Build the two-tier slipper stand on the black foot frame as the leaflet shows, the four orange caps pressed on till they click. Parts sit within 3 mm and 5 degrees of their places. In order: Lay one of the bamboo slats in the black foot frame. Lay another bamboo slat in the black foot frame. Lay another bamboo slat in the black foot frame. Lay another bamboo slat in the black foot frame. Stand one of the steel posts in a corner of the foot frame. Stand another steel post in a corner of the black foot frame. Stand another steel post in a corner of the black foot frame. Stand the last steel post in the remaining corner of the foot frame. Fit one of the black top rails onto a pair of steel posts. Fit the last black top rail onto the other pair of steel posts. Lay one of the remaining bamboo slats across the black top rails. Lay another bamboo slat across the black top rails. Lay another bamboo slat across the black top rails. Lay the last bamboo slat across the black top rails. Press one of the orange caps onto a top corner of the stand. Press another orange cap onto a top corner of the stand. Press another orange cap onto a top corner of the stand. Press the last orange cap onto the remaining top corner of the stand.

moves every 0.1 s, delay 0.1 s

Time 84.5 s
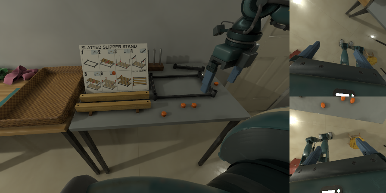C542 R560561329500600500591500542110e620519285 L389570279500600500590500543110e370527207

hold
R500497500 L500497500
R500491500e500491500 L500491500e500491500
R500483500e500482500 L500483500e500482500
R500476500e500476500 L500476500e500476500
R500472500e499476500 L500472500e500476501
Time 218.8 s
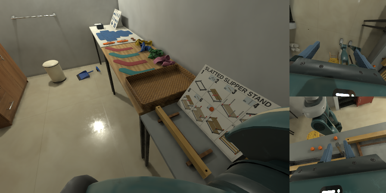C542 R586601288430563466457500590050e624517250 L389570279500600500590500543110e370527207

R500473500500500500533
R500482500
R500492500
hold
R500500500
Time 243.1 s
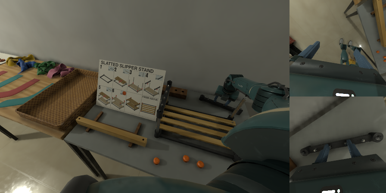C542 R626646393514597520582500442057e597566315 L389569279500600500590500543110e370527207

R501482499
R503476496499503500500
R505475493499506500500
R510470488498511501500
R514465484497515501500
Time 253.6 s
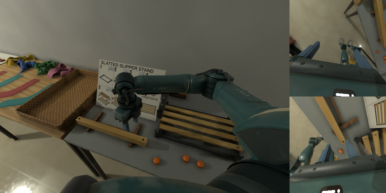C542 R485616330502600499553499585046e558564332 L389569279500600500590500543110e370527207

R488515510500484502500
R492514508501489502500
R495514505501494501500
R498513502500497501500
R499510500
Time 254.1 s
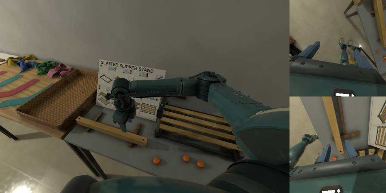C542 R480624334500600500533500594046e555566332 L389569279500600500590500543110e370527207

R500506500
hold
hold
hold
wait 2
R498510500
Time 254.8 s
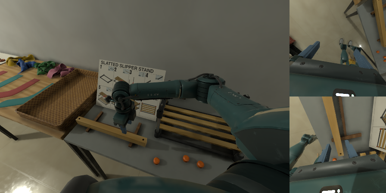C542 R480626334500600500533500594046e555567331 L389569279500600500590500543110e370527207

R496521500500501499500
R495528499
R495528499501501500500
R497525499
R499519500
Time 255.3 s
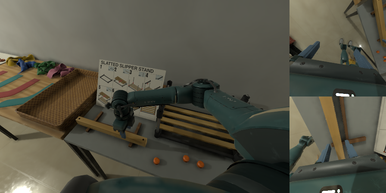C542 R478639333500600500534499594046e552572329 L389569279500600500590500543110e370527207

R500510500
hold
R500501500
R500500500500500500470
hold
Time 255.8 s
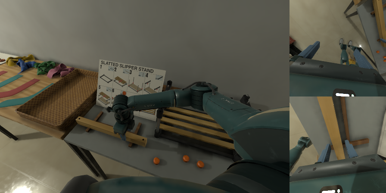C542 R478641334500600500534499594043e552573329 L389569279500600500590500543110e370527207

hold
hold
hold
hold
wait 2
R500491500
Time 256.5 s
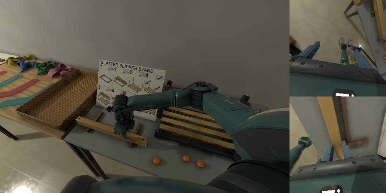C542 R478641333500600500534500594027e552573329 L389569279500600500590500543110e370527207

R500483500
R502479498500503500500
R505480494500506500500
R509477490500510500500
R512473487500514500500
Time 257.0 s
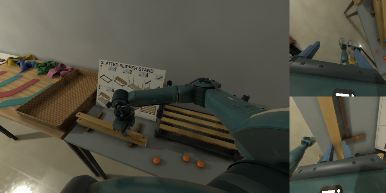C542 R480631331500600501542499591027e555569330 L389569279500600500590500543110e370527207

R514470486499517500500
R514469486499518500500
R513471486500518500500
R513472487500518500500
R513473489500518500500
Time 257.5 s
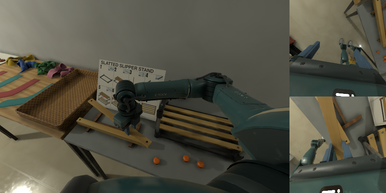C542 R487616324500600500568500573027e562565331 L389569279500600500590500543110e370527207

R512473490500519500500
R512475491500519500500
R512476491500518500500
R511477493500518500500
R511477494500518499500
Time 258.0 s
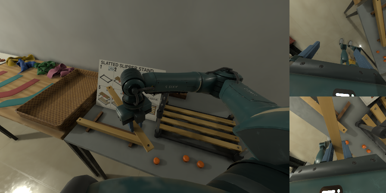C542 R493603319500600501589500546027e566561332 L389569279500600500590500543110e370527207

R510479494499519499500e507482503
R510479495500519500500e508482502
R510480497500518500500e509482501
R511482497500518500500e509480500
R510483498500518500500e510482500
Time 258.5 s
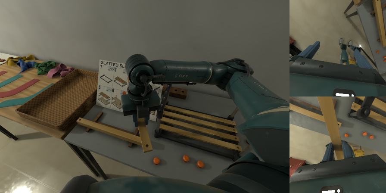C542 R498592317500600500599500515027e571552332 L389570279500600500590500543110e370527207

R510484499500518500500
R510485500500519500500
R509486501500519500500
R509487502500518500500
R509488502500516499500e508487498
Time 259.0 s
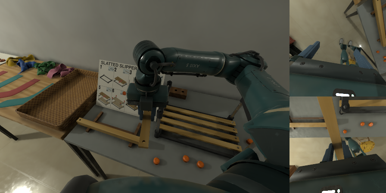C542 R504584317500600499598500478027e575547331 L389570279500600500590500543110e370527207

R507491502501513499500e509485499
R505494502501509500500e506488498 Le500500500
R502497501500505500500e504495499
hold
hold
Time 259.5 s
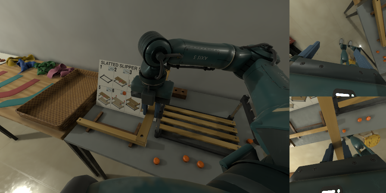C542 R506582317500600500594500467027e578542331 L389569279500600500590500543110e370527207

hold
R502498501501504500500
R505496502501508500500
R508493504500513500500
R509493505500516500500
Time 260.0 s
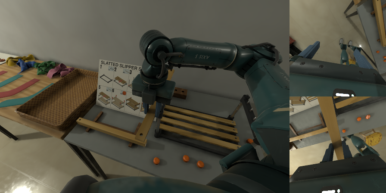C542 R507580318500600500590500457027e580542330 L389569279500600500590500543110e370527207

R510493507500519500500
R511494507500519499500
R512495508500519499500
R512497508501519499500
R512498509501519500500
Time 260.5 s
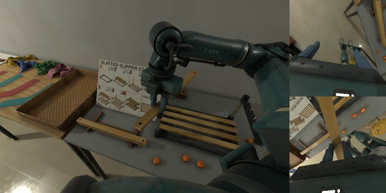C542 R513577322501600500570500429027e586540327 L389569279500600500590500543110e370527207

R512499510501519500500
R512500510500519500500
R513502510500519500500
R514503511500519500500
R515505512500519499500
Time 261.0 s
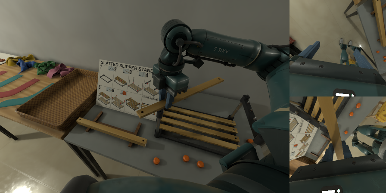C542 R520578327500600500542500409027e593541323 L389569279500600500590500543110e370527207

R515506512500519499500
R516507512501519499500
R517508512501519500500
R518510512500519500500
R519511512500519500500
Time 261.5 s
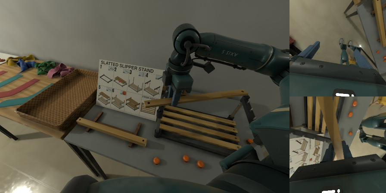C542 R528582333500600500509500400027e601542317 L389569279500600500590500543110e370527207

R520512512500519499500
R521514512500519499500
R521515511500519500500
R521516509500517500500
R518515508501514500500
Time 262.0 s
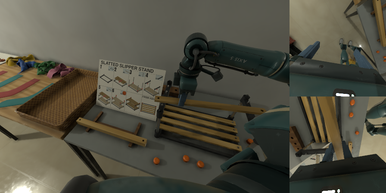C542 R539589339500600500475500403027e608543310 L389569279500600500590500543110e370527207

R512515505501509499500
R506514502500504499500
R502512500
R501508500
R500504500500500500500
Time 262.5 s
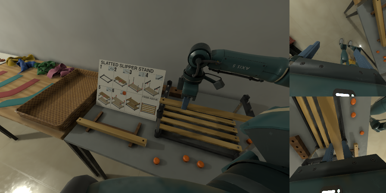C542 R543596341501600500467500406027e610544307 L389569279500600500590500543110e370527207

hold
hold
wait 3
R499505500500501500500
R498511501
R498514501501501500500
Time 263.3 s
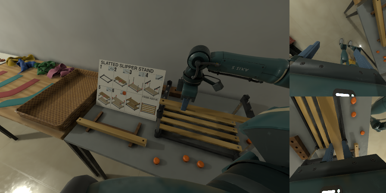C542 R542599341500600500466500406027e610544307 L389569279500600500590500543110e370527207

R499513500
R500512499500500500500
R500510500
hold
R499500500
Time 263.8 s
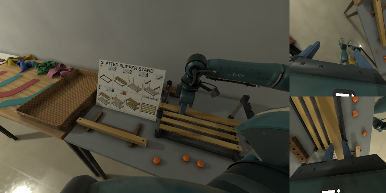C542 R542604341500600501466501406027e610546308 L389569279500600500590500543110e370527207

hold
hold
hold
R500500500500500501513
hold
hold
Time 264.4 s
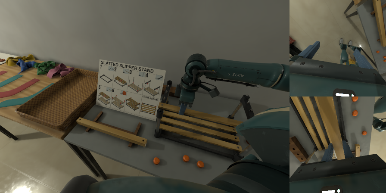C542 R542604341499600501466501406040e610545307 L389569279500600500590500543110e370527207

hold
hold
R500494500
R500485500500500500506
R499482500500498500500e499493502
R498486500500495499500
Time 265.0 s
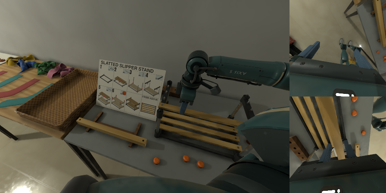C542 R542599341499600501467500406046e610544307 L389569279500600500590500543110e370527207

R493489500500491499500
R489489500500487500500
R485488500500484500500
R484488499500482500500
R483490499500481500500
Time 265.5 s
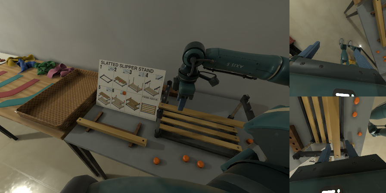C542 R536593341500600501490501401046e606544312 L389569279500600500590500543110e370527207

R484492499500481500500
R484493499500482500500
R485494499500482500500
R485495499500482500500
R485496499500481500500
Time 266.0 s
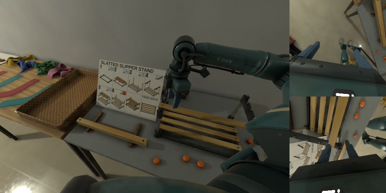C542 R528590340500600501523501403046e600544318 L389569279500600500590500543110e370527207

R485496498500481500500
R486497498500482500500
R486498498500482500500
R486499499500482500500
R486499499500481500500
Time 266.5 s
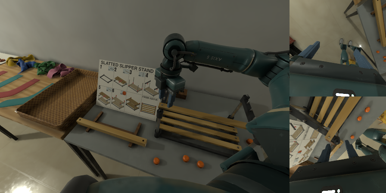C542 R520588339500600500554500416046e593544323 L389569279500600500590500543110e370527207

R487499498500481500500e490496507
R487500498500482500500e489497507
R487501498500482500500
R487502498500482500500
R488503499500482501500
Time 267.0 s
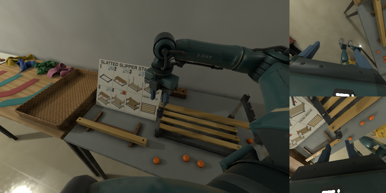C542 R513588338500600501579500438046e587543326 L389569279500600500590500543110e370526207

R488503498500482501500
R488503498500483500500
R490503499500485500500
R493503499500489500500
R496502499500494500500
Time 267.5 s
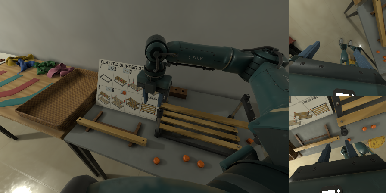C542 R508589338500600500593501462046e583544329 L389569279500600500590500543110e370526207

hold
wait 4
R501500500
hold
hold
hold
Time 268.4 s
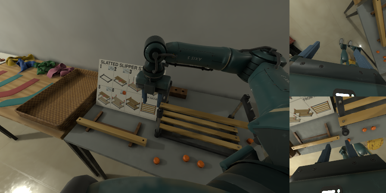C542 R508589338500600500593500464046e582544329 L389569279500600500590500543110e370526207

R497501499500496500500
R495502499500491500500
R491504499500486500500
R489505499500483500500
R488507498500482500500
R488507498500481500500
